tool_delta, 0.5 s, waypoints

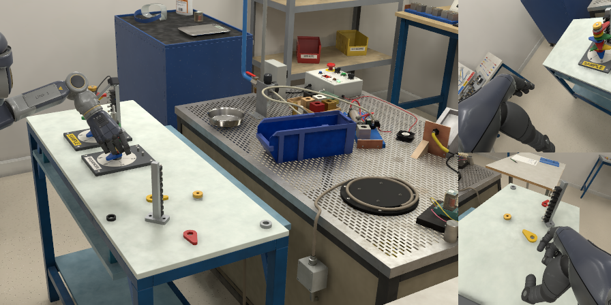R -295 780 1713, 35 91 21, 50 0 -87, 28, tips 16 17 107, 16 77 107, 6 44 74, -9 41 66, -21 40 59. L -728 544 1794, 0 100 0, 5 0 -100, 96, tips 15 12 123, 21 -106 124, 4 -106 125, -13 -107 122, -28 -104 102. Base. Camera 886, 1 41 91, 100 -2 0

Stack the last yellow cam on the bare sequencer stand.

R500625585482500539501t500500500i500500500m500500500r500500501l500499500 L500500500500500500500 B500500500
